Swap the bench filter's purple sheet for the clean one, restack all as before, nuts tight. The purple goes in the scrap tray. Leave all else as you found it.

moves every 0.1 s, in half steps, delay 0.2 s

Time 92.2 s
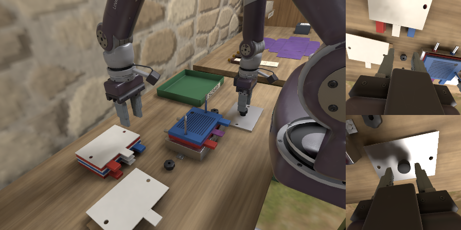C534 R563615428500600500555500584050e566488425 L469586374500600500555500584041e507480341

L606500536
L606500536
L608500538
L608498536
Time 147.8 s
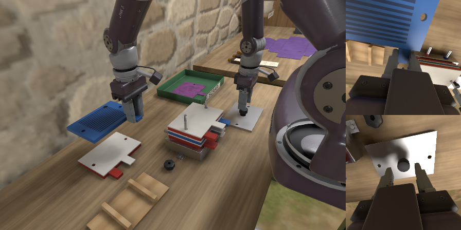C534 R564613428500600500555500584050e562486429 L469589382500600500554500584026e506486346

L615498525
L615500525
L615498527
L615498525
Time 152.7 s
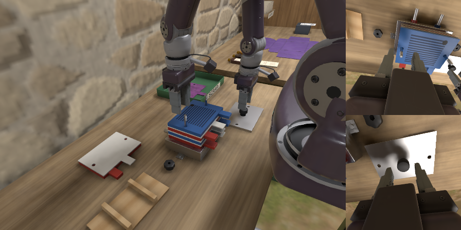C534 R564613428500600500555500584050e562486429 L499586384501600500554499584042e523476347

L392500458
L394504458
L396508460500500502500
L412532464
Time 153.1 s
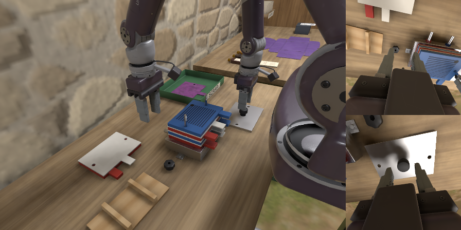C534 R564613428500600500555500584050e562486429 L476587376501600500554500584042e510480342

L446568477
L475596488
L491604495
L500596496
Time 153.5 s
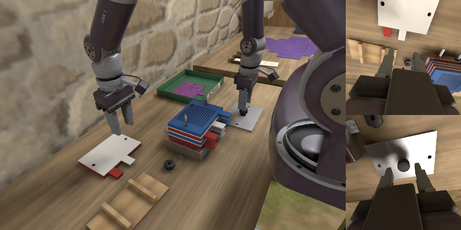C534 R564613428500600500555500584050e562486429 L459594370501600500554500584042e499489340

L504572498
L502544498
L502520498
hold
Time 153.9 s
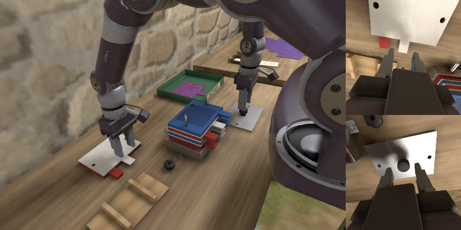C534 R564613428500600500555500584050e562486429 L458613369501600500554500584042e494503343

hold
hold
L502516498
L502534498
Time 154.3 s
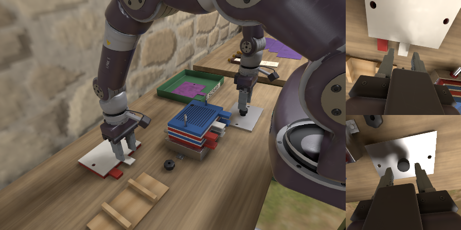C534 R564613428500600500555500584050e562486429 L458616369500600500554500584042e493505344

L502540498
L500532500
L502518500
hold
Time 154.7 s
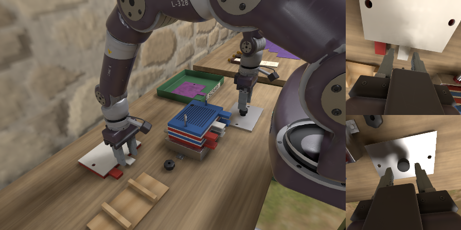C534 R564613428500600500555500584050e562486429 L458621369500600500554500584042e492510344

L502498498
hold
L502498498500500500480
hold
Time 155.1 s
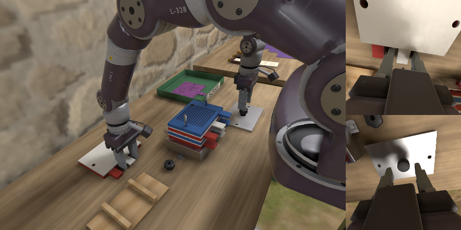C534 R564613428500600500555500584050e562486429 L458624369500600500554500584042e492512345

hold
hold
L500494498
L500472498500500500495
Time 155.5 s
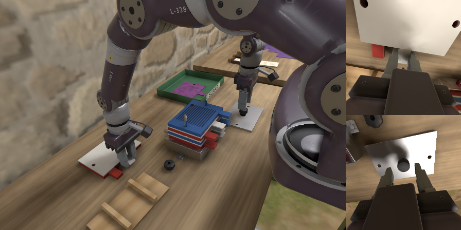C534 R564613428500600500555500584050e562486429 L458624369500600500554500584025e492512345

L500444500
L502414500
L502394500
L502384500
